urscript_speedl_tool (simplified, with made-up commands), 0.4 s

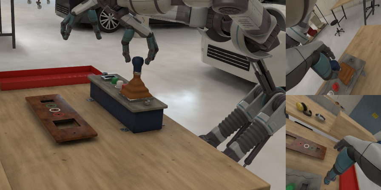R -242 315 1738, 0 100 0, -96 0 -30, 119, tips 21 -14 152, 30 130 154, 6 130 155. L 2 348 1511, -1 100 0, -100 -1 3, 53, tips 21 -22 153, 30 -95 155, 5 -95 155. Base. Camera 606, 2 31 95, 100 -6 0

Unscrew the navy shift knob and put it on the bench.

right: speedl(in_tool([0.000, 0.000, 0.000, 0.00, 0.00, 0.00]), a=5)
right: rq_move(0)
right: set_thumb([0.000, 0.000, 0.000])
right: set_index([0.000, 0.000, 0.000])
right: set_middle([0.000, 0.000, 0.000])
left: speedl(in_tool([-0.001, -0.001, 0.001, 0.00, 0.00, 0.00]), a=5)
left: rq_move(142)
left: set_thumb([0.000, 0.000, 0.000])
left: set_index([0.000, 0.000, 0.000])
left: set_middle([0.000, 0.000, 0.000])
set_base([0.000, 0.000, 0.000])
